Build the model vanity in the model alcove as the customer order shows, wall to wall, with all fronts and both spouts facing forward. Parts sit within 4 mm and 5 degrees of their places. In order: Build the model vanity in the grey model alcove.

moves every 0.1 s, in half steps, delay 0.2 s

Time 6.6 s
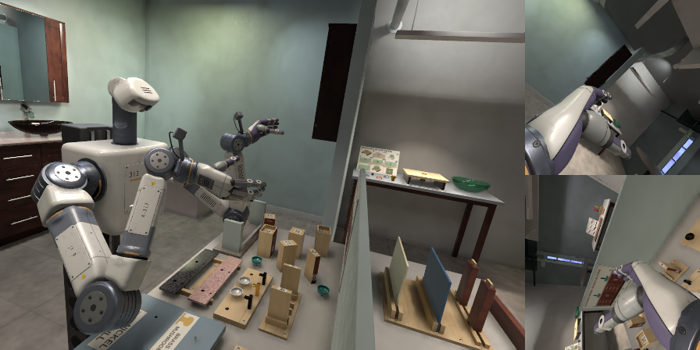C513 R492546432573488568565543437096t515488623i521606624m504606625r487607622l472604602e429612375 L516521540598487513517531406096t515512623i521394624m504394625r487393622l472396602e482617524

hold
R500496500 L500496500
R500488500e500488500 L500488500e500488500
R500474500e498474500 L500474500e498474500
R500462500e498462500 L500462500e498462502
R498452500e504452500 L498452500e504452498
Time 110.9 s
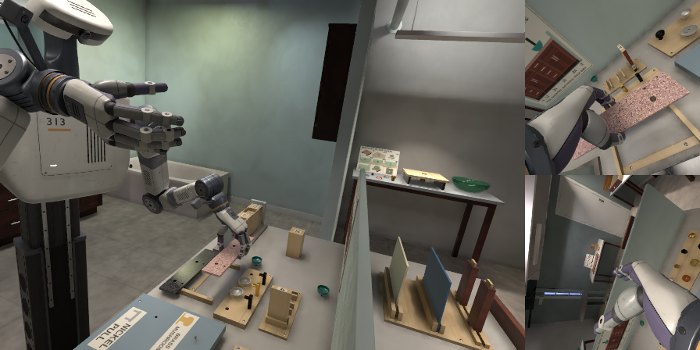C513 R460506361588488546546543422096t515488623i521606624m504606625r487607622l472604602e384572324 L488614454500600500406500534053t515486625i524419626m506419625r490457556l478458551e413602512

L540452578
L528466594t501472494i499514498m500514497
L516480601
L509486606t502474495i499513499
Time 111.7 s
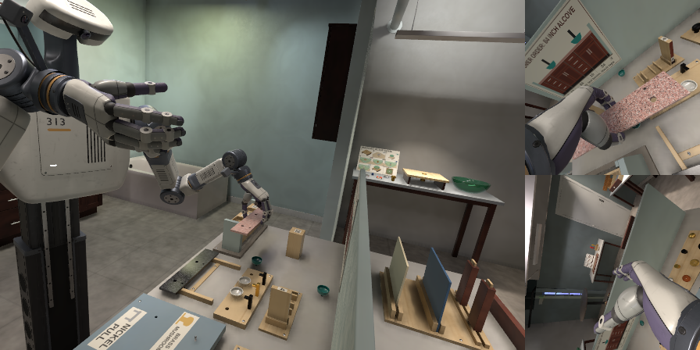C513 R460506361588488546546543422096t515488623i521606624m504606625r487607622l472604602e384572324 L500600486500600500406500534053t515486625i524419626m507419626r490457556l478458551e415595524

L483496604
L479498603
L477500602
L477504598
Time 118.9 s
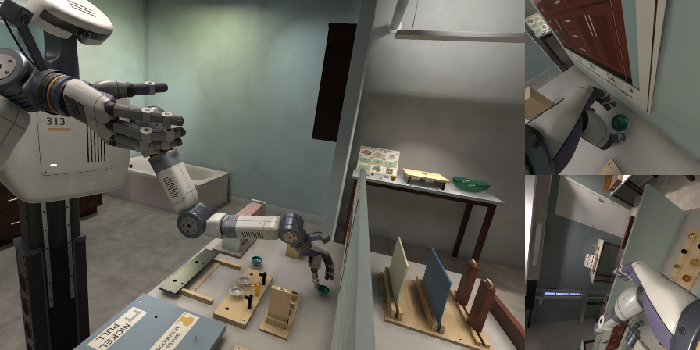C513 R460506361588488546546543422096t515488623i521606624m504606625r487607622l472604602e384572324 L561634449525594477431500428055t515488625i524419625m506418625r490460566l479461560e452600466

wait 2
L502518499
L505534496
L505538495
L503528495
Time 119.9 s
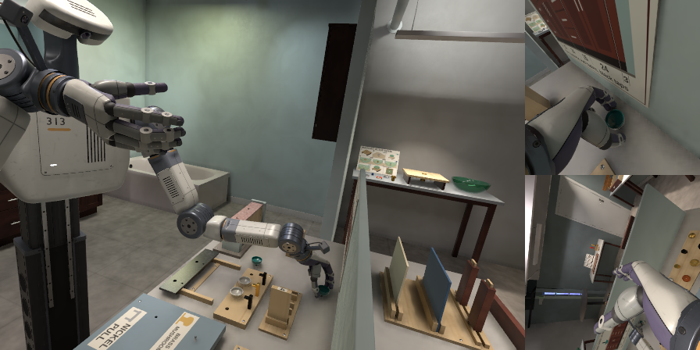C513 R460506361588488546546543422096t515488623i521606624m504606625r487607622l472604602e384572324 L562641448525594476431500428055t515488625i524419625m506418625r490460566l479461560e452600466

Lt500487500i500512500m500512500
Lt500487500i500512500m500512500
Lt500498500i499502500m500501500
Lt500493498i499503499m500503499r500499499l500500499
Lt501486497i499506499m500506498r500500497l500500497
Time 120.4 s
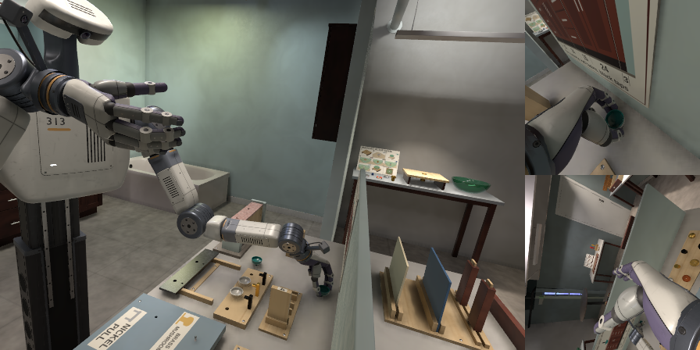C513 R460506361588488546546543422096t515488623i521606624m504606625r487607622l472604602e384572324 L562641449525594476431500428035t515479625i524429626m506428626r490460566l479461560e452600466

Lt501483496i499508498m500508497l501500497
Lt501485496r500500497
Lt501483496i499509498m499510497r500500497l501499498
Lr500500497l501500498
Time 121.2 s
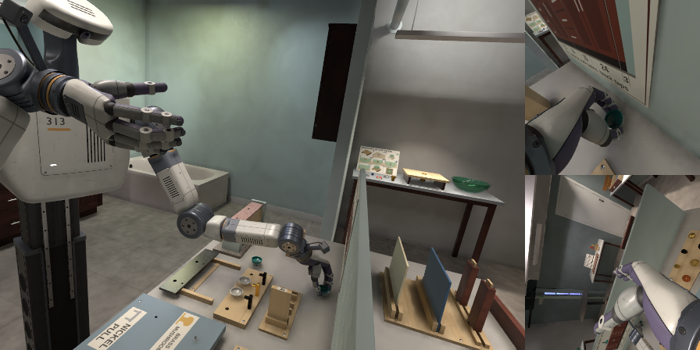C513 R460506361588488546546543422096t515488623i521606624m504606625r487607622l472604602e384572324 L562641449525594477431500428032t515477624i524430625m506429625r491460560l479461555e452600466

L495458512501502502500
L489442522500504500500
L478436539500508500500r500499499l500499499
L461440561500512500500
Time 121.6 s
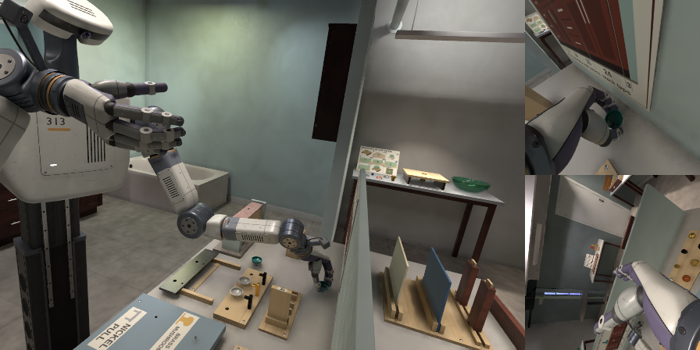C513 R460506361588488546546543422096t515488623i521606624m504606625r487607622l472604602e384572324 L562636450524594477430500428032t515477624i524430625m506429625r490460557l479460552e452600466

L449450577500512500500
L443460585500512500500r500498499e456518574
L441468585501514502500e454514579
L439472588501514502500e449510579
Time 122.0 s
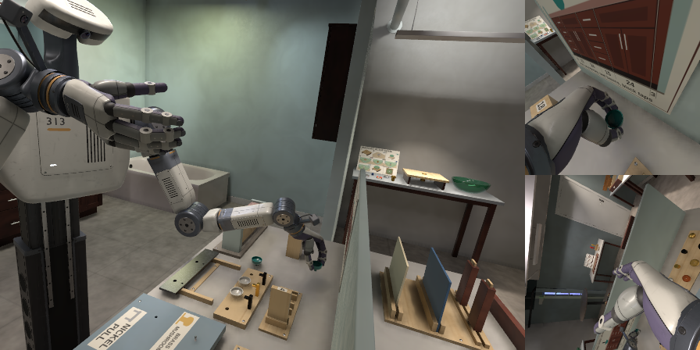C513 R460506361588488546546543422096t515488623i521606624m504606625r487607622l472604602e384572324 L554624461523594475426501433032t515477624i524430625m506429625r490459556l478459551e447603476

L437476586500514500500e446506573
L437476588500512500500e443502572
L437474588500512500500
L437474588500514500500
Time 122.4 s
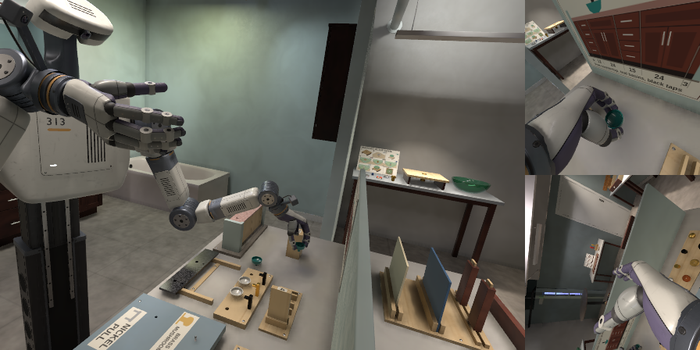C513 R460506361588488546546543422096t515488623i521606624m504606625r487607622l472604602e384572324 L541618479520594473419501441032t515477624i524430625m506429625r490457556l478459551e436606492

L437476586500514500500
L437476588501512502500
L437476588501512502500
L437476588500512500500
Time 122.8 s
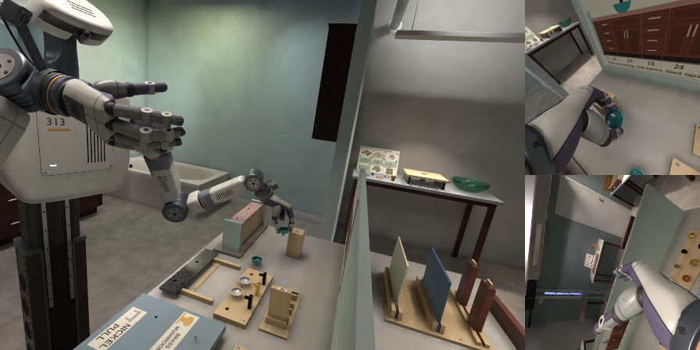C513 R460506361588488546546543422096t515488623i521606624m504606625r487607622l472604602e384572324 L528613497518594471414501449032t515477624i524430625m506429625r490457556l478459551e424605506

L439476586500514500500
L437476588500514500500
L437476588500512500500
L437478588500512500500
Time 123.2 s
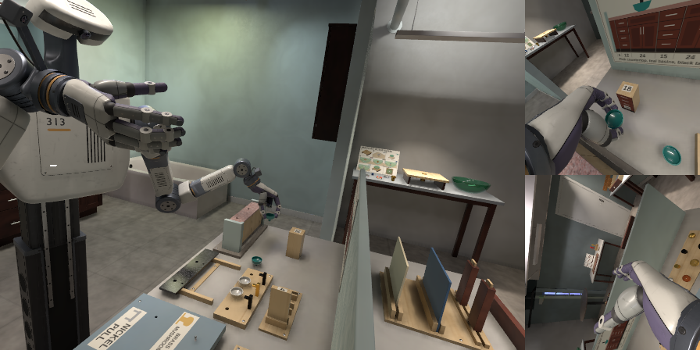C513 R460506361588488546546543422096t515488623i521606624m504606625r487607622l472604602e384572324 L515608516515594470410501457032t515477624i524430625m506429625r490457556l478459551e412600516

L439482586501512502500
L442492581501512502500
L452506567500510500500
L466524549500508500500
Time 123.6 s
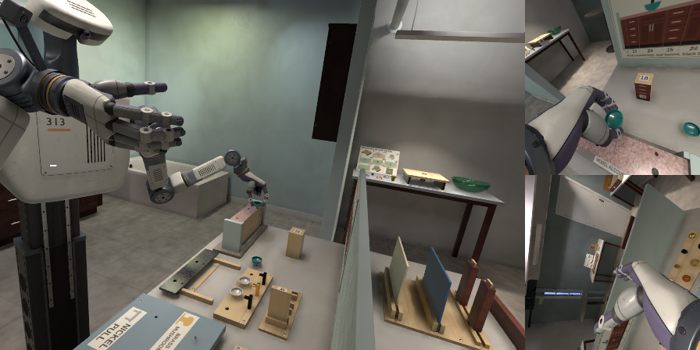C513 R460506361588488546546543422096t515488623i521606624m504606625r487607622l472604602e384572324 L501603534512594469406501465032t515477624i524430625m506429625r490457556l478459551e401595524

L480528526500506500500
L493516510
hold
hold
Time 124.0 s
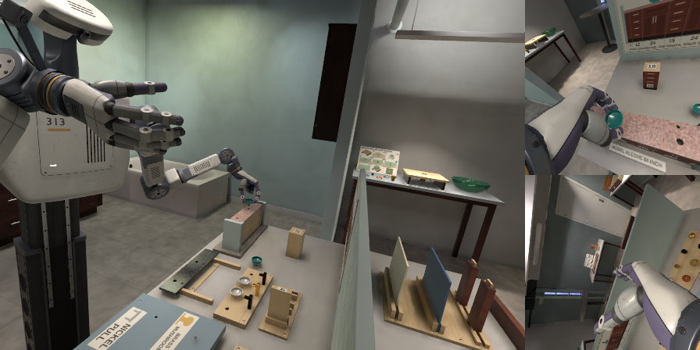C513 R460506361588488546546543422096t515488623i521606624m504606625r487607622l472604602e384572324 L493606545510594468404501472032t515477624i524430625m506429625r490457556l478459551e396593525

hold
L501506498502500501500
L504512499507500502500
L502514499
L500510500
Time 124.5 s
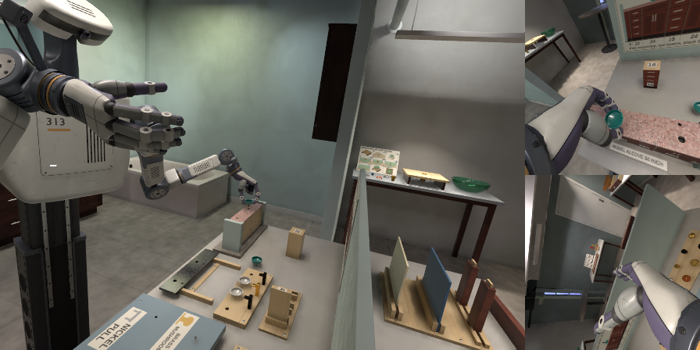C513 R460506361588488546546543422096t515488623i521606624m504606625r487607622l472604602e384572324 L493607545510595469404501472032t515477624i524430625m506429625r490457556l478459551e395593525

L500508500
L500506500
L500508500
L500508500
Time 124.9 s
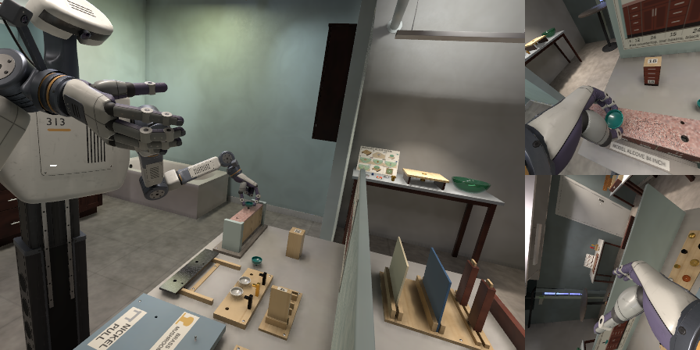C513 R460506361588488546546543422096t515488623i521606624m504606625r487607622l472604602e384572324 L494610545509595471404501472032t515477624i524430625m506429625r490457556l478459551e395593524

hold
L500502500
hold
hold
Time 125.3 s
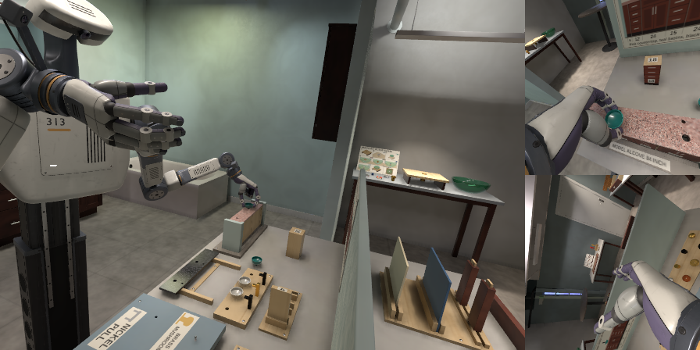C513 R460506361588488546546543422096t515488623i521606624m504606625r487607622l472604602e384572324 L494611545509595471404501472032t515477624i524430625m506429625r490457556l478459551e395594524

hold
L499502498
L499504498t500483496m500509497
L500506500
L500506500
hold
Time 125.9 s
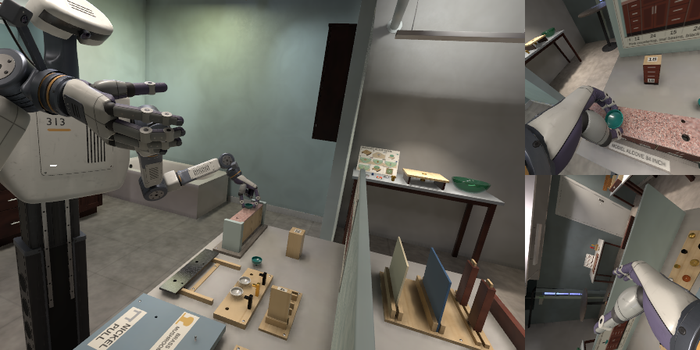C513 R460506361588488546546543422096t515488623i521606624m504606625r487607622l472604602e384572324 L494611545509595471404501472032t514477624i524430625m506429625r490457556l478459551e395594524

hold
L500504500
L500506500
hold
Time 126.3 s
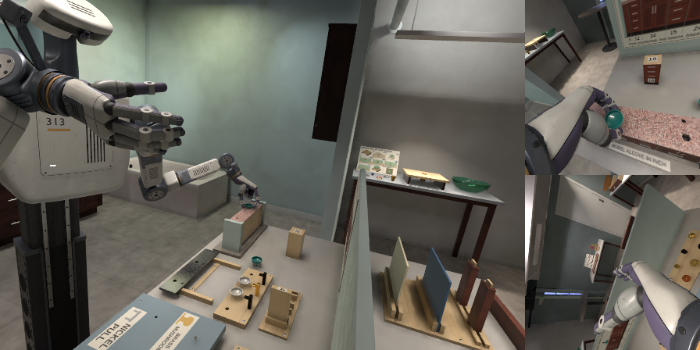C513 R460506361588488546546543422096t515488623i521606624m504606625r487607622l472604602e384572324 L494612545510595471404501472032t514477624i524430625m506429625r490457556l478459551e395594524

hold
Lt501491498i500504499m500505499
Lt500501500i500501500m500501500
Lt500502500i500498500m500498500
Lt500503500i500495500m500495500
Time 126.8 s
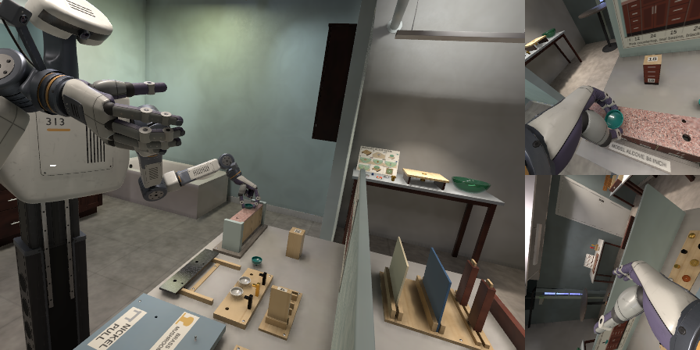C513 R460506361588488546546543422096t515488623i521606624m504606625r487607622l472604602e384572324 L494612545510595471404501472033t514477624i524430625m506429625r490457556l478459551e395594523

Lt500507500i500491500m500491501r500501502l500501501
Lt501507500m500489501r500503503l500501504
Lt501504500m500489502r500502506l500501503
Lm499490502r500501504l501501505
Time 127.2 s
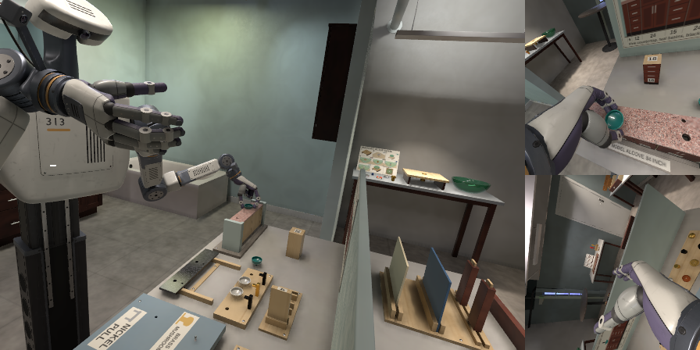C513 R460506361588488546546543422096t515488623i521606624m504606625r487607622l472604602e384572324 L494612545510595471404501472041t514482624i524425625m507427624r490457556l478459551e395594523

Lm499492502l501501504
Lm499492502r500500502l501501504
Lr500500502l500500502
Lt500499500r500500502
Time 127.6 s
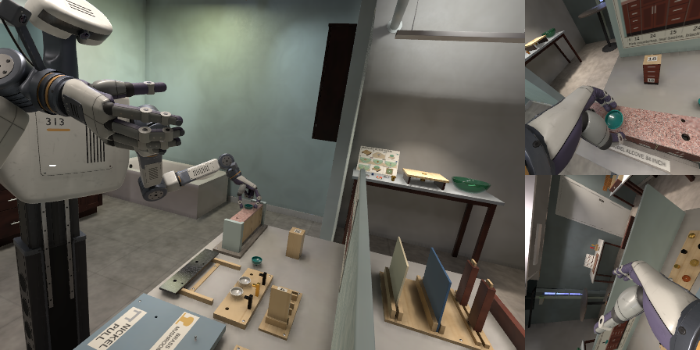C513 R460506361588488546546543422096t515488623i521606624m504606625r487607622l472604602e384572324 L493612545510595471404501472051t515486624i524421625m506420625r490460562l479461557e395594523

Lr500500502l500500501
L501502502m500495501r500500502
L499480504501500502500r500500502
L501454502502504501500t500503500i500497500m500494501
L506436476509514502500m500501500
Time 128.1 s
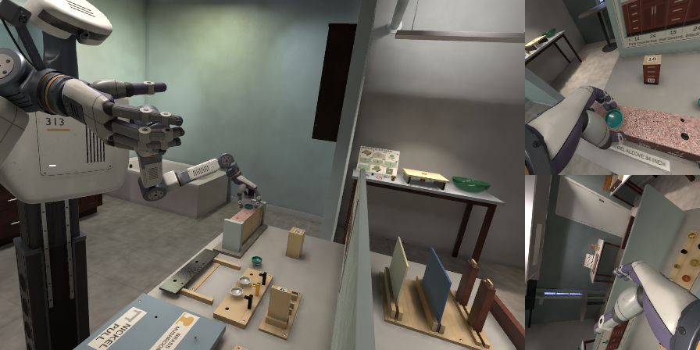C513 R460506361588488546546543422096t515488623i521606624m504606625r487607622l472604602e384572324 L493611545510595471404501472052t515486624i524421625m506416626r490460565l479461560e394594523

L511436443516522504500t500502500m500504499
L518456414518526505500m500505499
L522476398520528505500
L521492390521530502500
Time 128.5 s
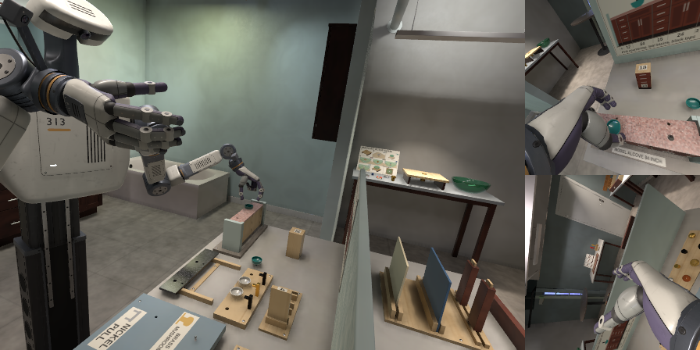C513 R460506361588488546546543422096t515488623i521606624m504606625r487607622l472604602e384572324 L495599538505597478402501482056t515488624i524418625m506416625r490460566l479461560e397590529

L521498390521530500500
L521500390518530499500
L521500390518530499500
L521504388520530498500
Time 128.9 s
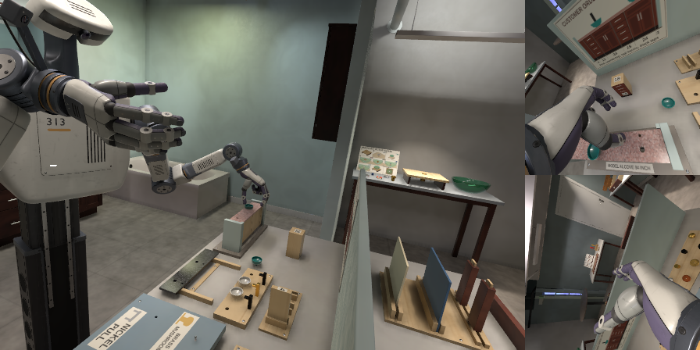C513 R460506361588488546546543422096t515488623i521606624m504606625r487607622l472604602e384572324 L499598516500600493400501504055t515488624i524418625m506418625r490460566l479461560e402588532

L519510391520530497500
L519528397519528495500
L518550408519528493500
L511574435519530493500
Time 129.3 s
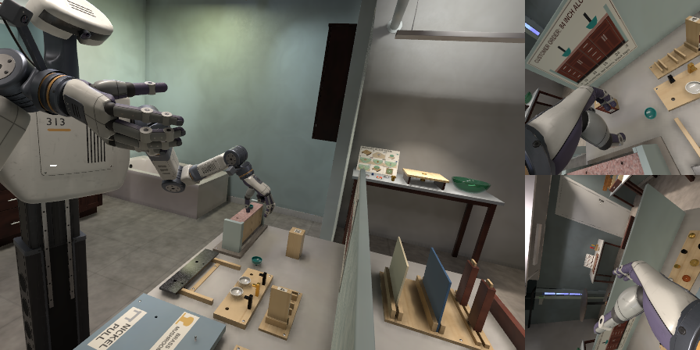C513 R460506361588488546546543422096t515488623i521606624m504606625r487607622l472604602e384572324 L503599494502600508403500525055t515488624i524418625m506418625r490460566l479461560e414587534

L506594461517530493500
L501606483516530491500
L499606496516528489500
L499594502514524490500
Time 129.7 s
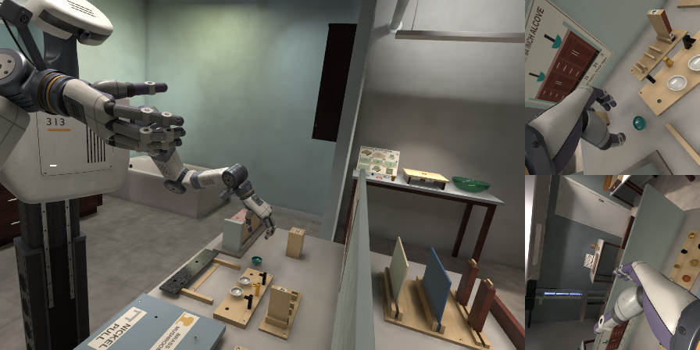C513 R460506361588488546546543422096t515488623i521606624m504606625r487607622l472604602e384572324 L506615482510597520411500545055t515488624i524418625m506418625r490460566l479461560e418587533

L499576502512520492500
L499544502
hold
hold
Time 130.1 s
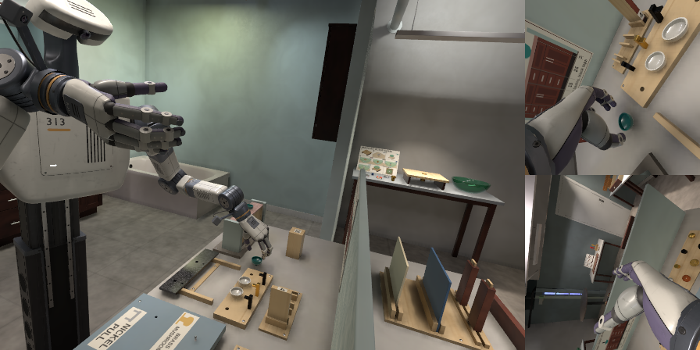C513 R460506361588488546546543422096t515488623i521606624m504606625r487607622l472604602e384572324 L506633482519594528419499559055t515488624i524418625m506418625r490460566l479461560e412588533

hold
L501516504499500498500
L504532507
L504536505
L503526503
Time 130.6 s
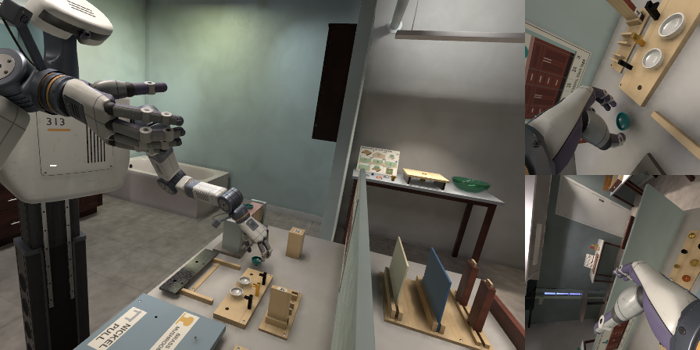C513 R460506361588488546546543422096t515488623i521606624m504606625r487607622l472604602e384572324 L506635482520594527419500559055t515488624i524418625m506418625r490460566l479461560e411588532

L502514501
L501506502
hold
Lt500494500i500506500m500506500
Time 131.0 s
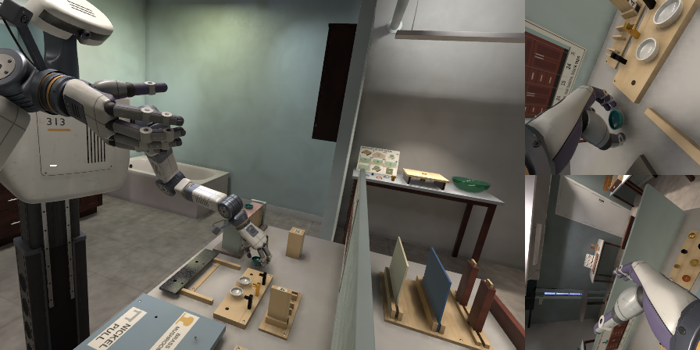C513 R460506361588488546546543422096t515488623i521606624m504606625r487607622l472604602e384572324 L507641483521594527419500559055t515488624i524418625m506418625r490460566l479461560e411589531

Lt500488500i500512500m500512500
Lt500489500i500512500m500512500
Lt500497500i500503500m500504500
Lt501496499i499501500m500501499r500500499l500500499
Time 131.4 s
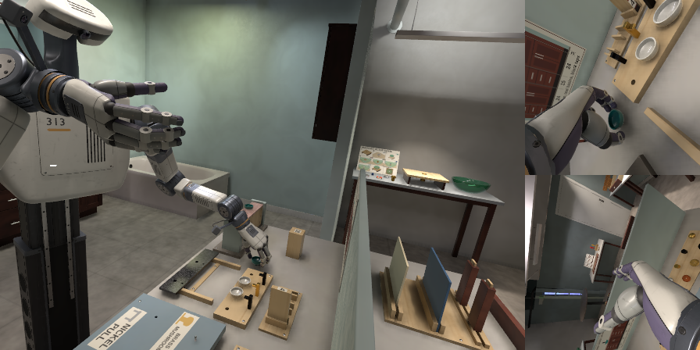C513 R460506361588488546546543422096t515488623i521606624m504606625r487607622l472604602e384572324 L507641483521594527419500559038t515480625i524427625m506426625r490460566l479461560e410589531

Lt501489497i499504499m500504498r500500497l501500497
Lt501484496i499507498m500507497
Li499508498m500507498r500500497l501500497
Lt501485497i499509498m500508498r500500497
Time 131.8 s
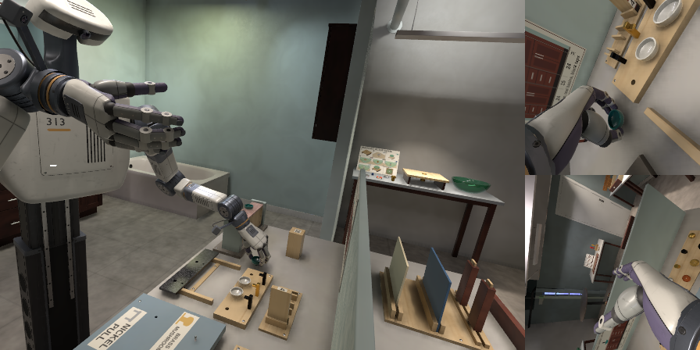C513 R460506361588488546546543422096t515488623i521606624m504606625r487607622l472604602e384572324 L507641483521594527419500559034t515478624i523428625m506428625r490460565l479461559e410589531

Lr500500497l500500498
Lr500500497l500500498
Lr500500497l500499498
L500492500
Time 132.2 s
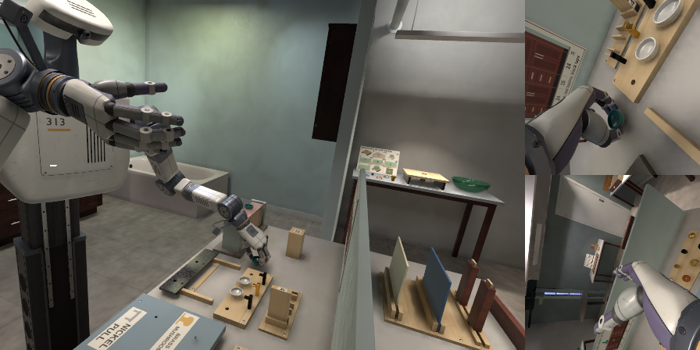C513 R460506361588488546546543422096t515488623i521606624m504606625r487607622l472604602e384572324 L507641483521594527419500559033t515477624i524429625m506429625r490460561l479461555e410589531

L500478500r500499498l500499498
L500460500500502500500
L500444500498508501500
L500428500498512501500r499499499l500499499
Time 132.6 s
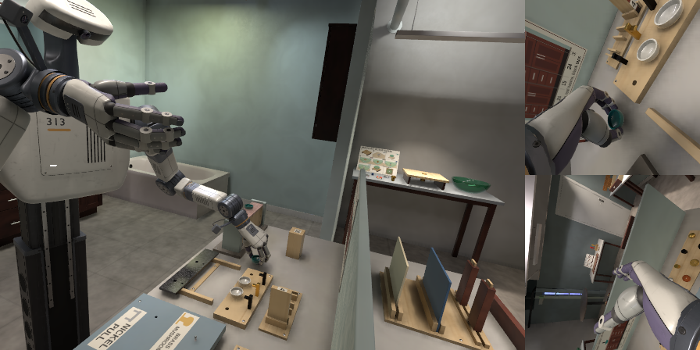C513 R460506361588488546546543422096t515488623i521606624m504606625r487607622l472604602e384572324 L507639483521594527419500559033t515477624i524429625m506429625r491460558l479460553e411589532

L501414502499516502500
L499404502499520502500
L495400505497522503500r500499499
L486406518497522503500
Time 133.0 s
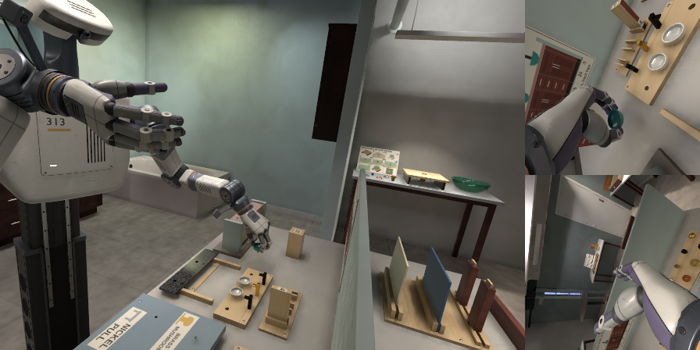C513 R460506361588488546546543422096t515488623i521606624m504606625r487607622l472604602e384572324 L507624483522594525424501565033t515477624i524429625m506429625r490459557l478459552e414581539

L473416539499522502500e471452531
L460434559499522502500e436490508
L448458573499520502500e414530481
L442480581499520502500e411546465
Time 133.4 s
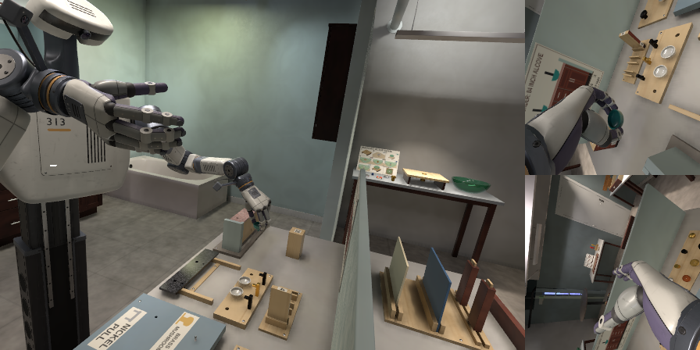C513 R460506361588488546546543422096t515488623i521606624m504606625r487607622l472604602e384572324 L504605487524595519436501577033t515477624i524429625m506429625r490458556l478459551e415569547

L440496583499522502500e417532469
L445510580499522504500e431526469
L448520575499520504500e445516474
L460528559499516502500
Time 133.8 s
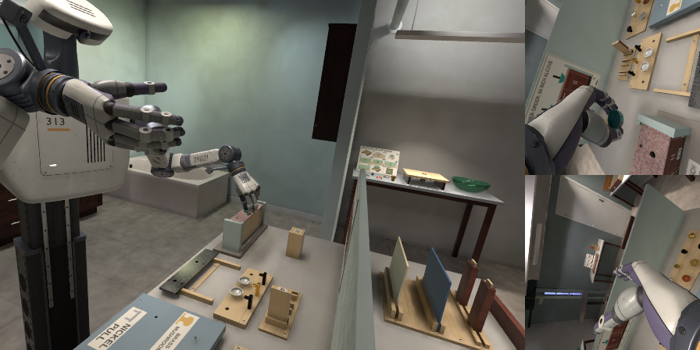C513 R460506361588488546546543422096t515488623i521606624m504606625r487607622l472604602e384572324 L491599505526596514450501587033t515477624i524429625m506429625r490458556l478459551e393576541

L473538539499512502500
L485534521501508502500
L494518508501504502500
hold
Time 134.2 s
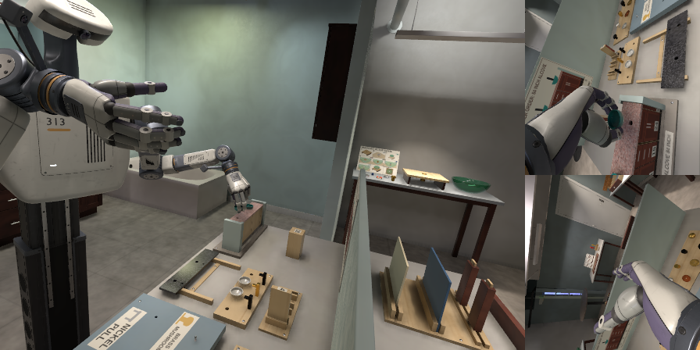C513 R460506361588488546546543422096t515488623i521606624m504606625r487607622l472604602e384572324 L484604515526596510459501591033t515477624i524429625m506429625r490458556l478459551e387577538

hold
hold
L502506499
L504510499501498502500t500484497r500499500
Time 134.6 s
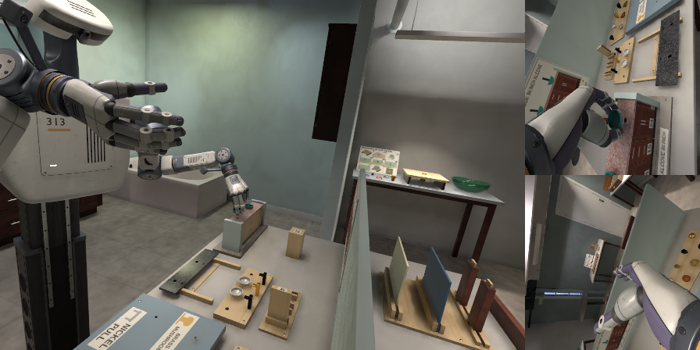C513 R460506361588488546546543422096t515488623i521606624m504606625r487607622l472604602e384572324 L483606516525596510461501592033t515477624i524429625m506429625r490458556l478459551e386577538

L504512499
L502510499
L500508500
L500506500
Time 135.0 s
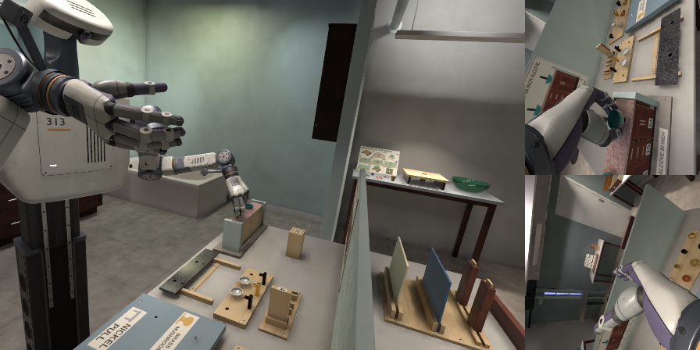C513 R460506361588488546546543422096t515488623i521606624m504606625r487607622l472604602e384572324 L484608516524596510460500592033t514477624i524429625m506429625r490457556l478459551e387578538

L500508500
L500508500
hold
L500502500
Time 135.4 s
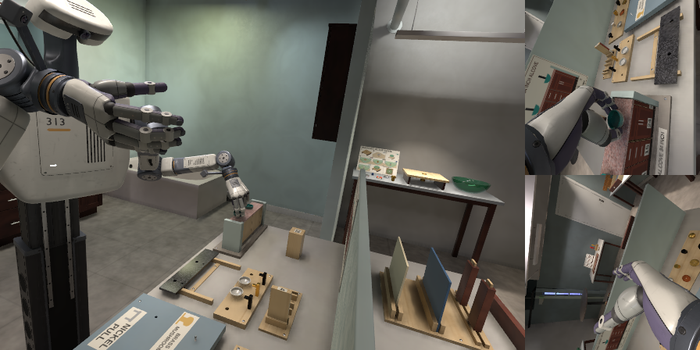C513 R460506361588488546546543422096t515488623i521606624m504606625r487607622l472604602e384572324 L484610516524596510460500592033t514477624i524429625m506429625r490457556l478459551e386578537

hold
hold
hold
L499504498t502484496
L498506499
